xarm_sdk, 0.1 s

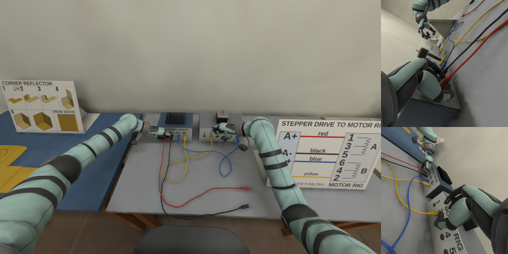R 523 -113 117, 19 23 -96, 59 75 29, 14, tips 14 21 91, 14 58 92, 5 37 62. L 564 158 40, 24 -29 -93, -1 95 -30, 10, tips 15 -24 91, 15 -55 92, 6 -37 62. Base. Camera 106 4 598, 70 3 -71, 4 -100 0
right.set_servo_cartesian([523.4, -113.4, 117.1, 162.9, 0.3, 141.5])
right.set_gripper_position(147)
right.move_thumb(14.1, 20.8, 90.7)
right.move_index(14.5, 58.0, 91.7)
right.move_middle(5.4, 36.7, 62.3)
left.set_servo_cartesian([564.0, 157.8, 40.2, -162.1, 12.8, -175.1])
left.set_gripper_position(101)
left.move_thumb(14.8, -23.6, 90.8)
left.move_index(14.8, -54.9, 91.6)
left.move_middle(5.5, -36.7, 61.6)
base.move(0.0, 0.0, 0.0)

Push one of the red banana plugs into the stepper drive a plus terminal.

right.set_servo_cartesian([523.3, -113.3, 117.2, 162.9, 0.2, 141.5])
right.move_thumb(14.2, 20.6, 90.7)
right.move_middle(5.4, 36.1, 62.3)
left.set_servo_cartesian([555.6, 156.9, 39.5, -162.6, 7.0, -176.9])
left.set_gripper_position(103)
left.move_thumb(15.0, -23.6, 90.8)
left.move_index(14.0, -55.8, 91.9)
left.move_middle(5.5, -36.6, 62.0)
base.move(0.2, 0.0, 0.0)
